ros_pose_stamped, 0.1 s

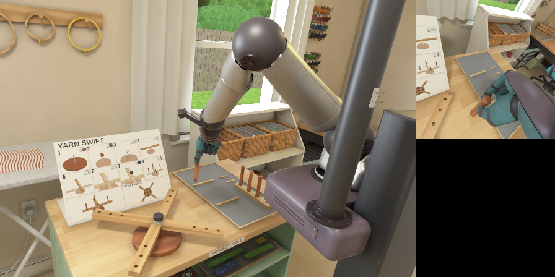R 478 215 1036, 17 19 -97, 76 -65 1, 2, tips 16 35 124, 17 61 125, 6 45 62, -10 43 56, -22 42 51. Camera -418 611 1479, 85 -40 -35, -40 -91 9
pose: {position: {x: 0.4781, y: 0.2153, z: 1.0355}, orientation: {x: -0.900, y: -0.417, z: -0.117, w: 0.051}}
gripper: {position: 0.0024}
thumb: {thumb_x: 0.0156, thumb_y: 0.0354, thumb_z: 0.1243}
index: {index_x: 0.0167, index_y: 0.0607, index_z: 0.1253}
middle: {middle_x: 0.0064, middle_y: 0.0450, middle_z: 0.0622}
ring: {ring_x: -0.0100, ring_y: 0.0430, ring_z: 0.0559}
little: {little_x: -0.0219, little_y: 0.0419, little_z: 0.0506}

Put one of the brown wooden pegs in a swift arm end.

pose: {position: {x: 0.4815, y: 0.2853, z: 1.0198}, orientation: {x: -0.871, y: -0.475, z: -0.113, w: 0.058}}
gripper: {position: 0.0000}
thumb: {thumb_x: 0.0179, thumb_y: 0.0505, thumb_z: 0.1193}
index: {index_x: 0.0184, index_y: 0.0462, index_z: 0.1201}
middle: {middle_x: 0.0064, middle_y: 0.0450, middle_z: 0.0621}
ring: {ring_x: -0.0101, ring_y: 0.0432, ring_z: 0.0558}
little: {little_x: -0.0216, little_y: 0.0419, little_z: 0.0505}
